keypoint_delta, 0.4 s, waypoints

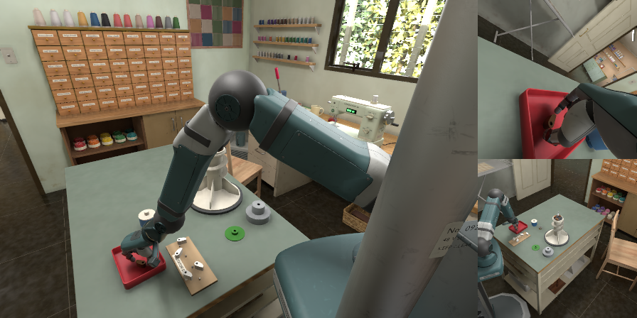R -284 610 498, -3 99 15, -98 -5 20, 23, tips 14 21 124, 15 73 125, 7 44 71. Base. Camera 635, 1 46 89, 100 -2 0

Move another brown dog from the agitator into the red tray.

R500491500503500498495499500t501498500i500501500m500500503 B500500500
